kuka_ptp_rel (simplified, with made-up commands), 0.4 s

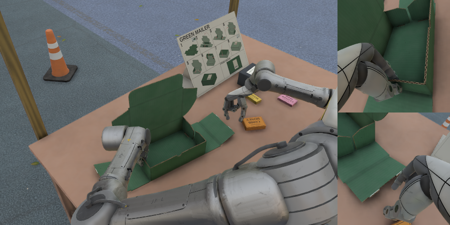R joints 7 39 -21 110 46 -72 23, 515 -288 58, -29 22 -93, 94 24 -24, 24, tips 14 23 134, 16 79 136, 7 47 80, -11 43 71. L joints 43 42 -64 91 71 -46 -16, 610 137 44, -8 2 -100, -42 91 6, 0, tips 17 -41 134, 20 -54 134, 7 -48 68, -11 -46 58. Torso joints 840. Base. Camera 24 559 938, 54 -51 -67, -69 -73 0

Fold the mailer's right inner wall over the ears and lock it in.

R: PTP_REL {A1 -0.66, A2 -2.24, A3 -0.80, A4 -4.67, A5 0.40, A6 5.00, A7 -2.84}
R: GRIP(23.5)
